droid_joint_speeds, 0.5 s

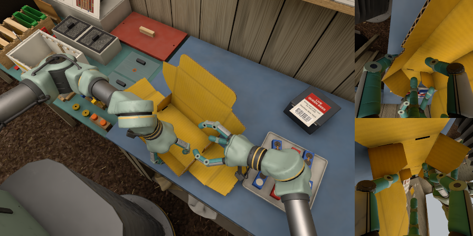R joints 56 50 -66 88 -66 70 44, 497 -133 910, -4 91 -41, -62 30 73, 74, tips 0 -45 146, 39 23 147, -39 22 147. L joints 72 13 -82 111 -147 103 115, 427 -67 871, 15 -26 -95, 61 78 -12, 57, tips 0 35 147, 36 -16 147, -30 -17 147. Torso joints 344. Base. Camera 265 -237 1524, 35 31 -88, 58 -81 -5

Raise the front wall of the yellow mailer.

[0.00, 0.00, 0.00, 0.00, 0.00, 0.00, 0.00, 0.39, 0.000, 0.004, 0.000, 0.000, 0.000, 0.000, 0.000, 0.000, 0.000, 0.00, 0.00, 0.00, 0.00, 0.00, 0.00, 0.00, 0.72, 0.000, 0.000, 0.000, -0.008, 0.001, -0.002, 0.000, 0.000, 0.000, 0.000, 0.000, 0.000, 0.000]
